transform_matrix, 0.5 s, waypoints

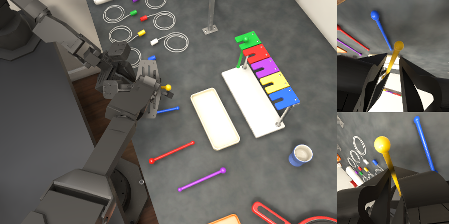R 410 -27 115, 24 50 -83, -42 -72 -55, 7. L 365 15 103, 48 -46 -75, 64 77 -6, 22. Camera 311 -457 831, 13 42 -90, 89 -44 -8
right matrix: 0.876 -0.419 0.239 0.410 -0.481 -0.719 0.501 -0.027 -0.038 -0.554 -0.831 0.115; gripper: 0.007
left matrix: -0.603 0.638 0.479 0.365 0.446 0.767 -0.461 0.015 -0.662 -0.064 -0.747 0.103; gripper: 0.022

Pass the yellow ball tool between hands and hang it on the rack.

right matrix: 0.877 -0.417 0.239 0.410 -0.479 -0.721 0.501 -0.028 -0.037 -0.554 -0.832 0.116; gripper: 0.000
left matrix: -0.603 0.638 0.480 0.361 0.445 0.768 -0.461 0.026 -0.662 -0.064 -0.747 0.115; gripper: 0.031
